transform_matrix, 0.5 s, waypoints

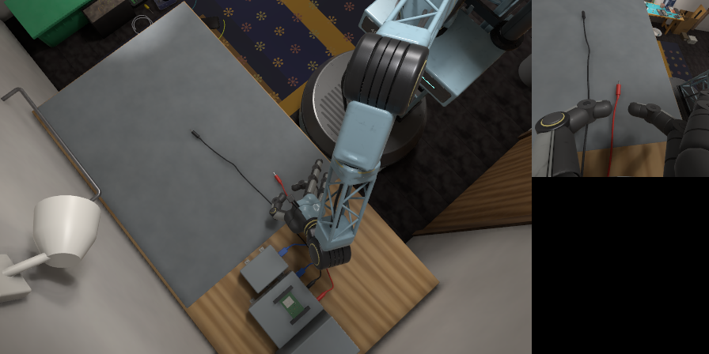R 655 100 72, -20 -70 -69, -98 14 15, 24, tips 0 -25 158, 30 124 157, 0 22 160, -30 124 157. Camera 831 188 1207, -13 -14 -98, -74 67 0
matrix: 0.010 -0.979 -0.201 0.655 -0.705 0.136 -0.696 0.100 0.709 0.149 -0.689 0.072; gripper: 0.024; thumb: 0.000 -0.025 0.158; index: 0.030 0.124 0.157; middle: 0.000 0.022 0.160; ring: -0.030 0.124 0.157

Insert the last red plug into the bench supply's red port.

matrix: -0.014 -0.974 -0.226 0.654 -0.705 0.170 -0.689 0.096 0.709 0.149 -0.689 0.068; index: 0.030 0.125 0.157; middle: 0.000 0.023 0.160
